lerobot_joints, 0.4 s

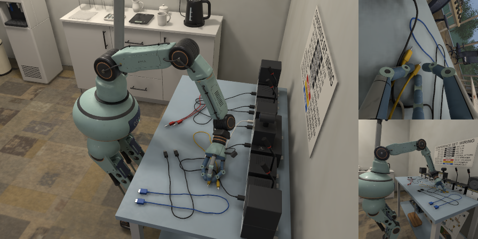R joints 8 58 87 106 -58 27, 502 -282 19, -7 -82 -57, -89 -21 42, 20, tips 0 -18 146, 16 9 146, -16 9 146. Torso joints 286. Base. Camera 596 -1158 1027, -20 76 -62, 97 25 0
{"j1.pos": 7.8, "j2.pos": 58.4, "j3.pos": 87.2, "j4.pos": 106.2, "j5.pos": -57.6, "j6.pos": 26.9, "grip.pos": 14, "thumb_x.pos": 0.0, "thumb_y.pos": -17.6, "thumb_z.pos": 146.2, "index_x.pos": 15.7, "index_y.pos": 8.9, "index_z.pos": 146.3, "middle_x.pos": -16.2, "middle_y.pos": 9.2, "middle_z.pos": 146.2, "t1.pos": 285.6, "forward.pos": 0.0, "left.pos": 0.0, "turn_left.pos": 0.0}

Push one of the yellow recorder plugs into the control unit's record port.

{"j1.pos": 7.8, "j2.pos": 59.1, "j3.pos": 86.9, "j4.pos": 106.0, "j5.pos": -57.4, "j6.pos": 27.2, "grip.pos": 11, "thumb_x.pos": 0.0, "thumb_y.pos": -13.5, "thumb_z.pos": 146.4, "index_x.pos": 11.1, "index_y.pos": 7.0, "index_z.pos": 146.6, "middle_x.pos": -11.7, "middle_y.pos": 7.3, "middle_z.pos": 146.1, "t1.pos": 285.5, "forward.pos": 0.0, "left.pos": 0.0, "turn_left.pos": 0.0}
